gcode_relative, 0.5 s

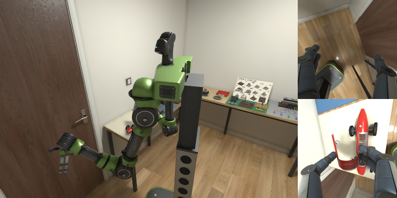R 425 -483 1002, 36 -28 -89, -86 28 -43, 51, tips 0 -34 145, 12 34 147, -12 34 147. L 588 335 1053, 29 13 -95, 69 -71 11, 126, tips 0 75 145, 12 -74 147, -12 -74 147. Base. Camera -149 804 1786, 31 -85 -42, -94 -33 -3

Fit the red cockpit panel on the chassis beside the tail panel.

T1 G91 G1 X0.4 Y1.7 Z-48.0 A7.4 B9.7 C0.6 S36.2
T2 G91 G1 X0.0 Y0.8 Z-0.3
